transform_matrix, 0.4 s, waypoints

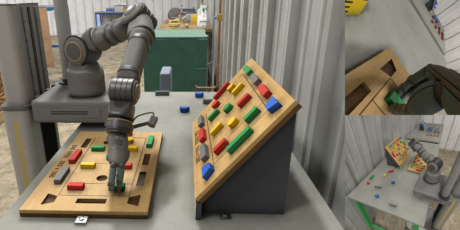R 266 -489 32, -13 2 -99, 4 -100 -2, 10, tips 12 27 104, 17 50 105, 3 50 105. Base. Camera 424 -1124 433, -5 94 -34, 100 5 -1
matrix: 0.991 0.037 -0.130 0.266 0.040 -0.999 0.019 -0.489 -0.129 -0.024 -0.991 0.032; gripper: 0.010; thumb: 0.012 0.027 0.104; index: 0.017 0.050 0.105; middle: 0.003 0.050 0.105
base: 0.000 0.000 0.000

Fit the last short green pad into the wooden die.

matrix: 0.991 0.038 -0.131 0.267 0.041 -0.999 0.021 -0.489 -0.130 -0.026 -0.991 0.033; gripper: 0.009; thumb: 0.013 0.026 0.104
